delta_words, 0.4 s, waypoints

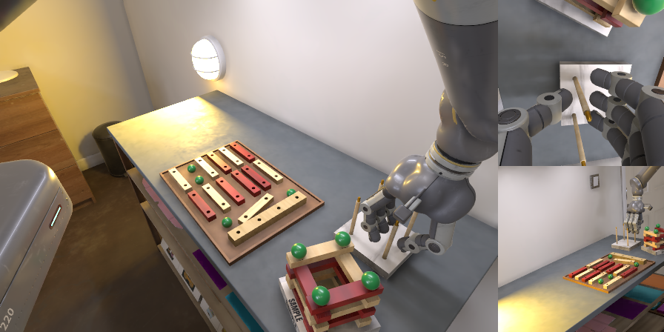R 243 428 344, -11 98 14, -59 -18 79, 21, tips 0 -23 176, 30 20 178, 0 21 178, -30 20 178. Base. Camera 531, -4 60 80, 100 6 0

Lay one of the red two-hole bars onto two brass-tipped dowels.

R up 20 tipaway 0 open 1t500499500i500501500m500500500r500501500 B500500500
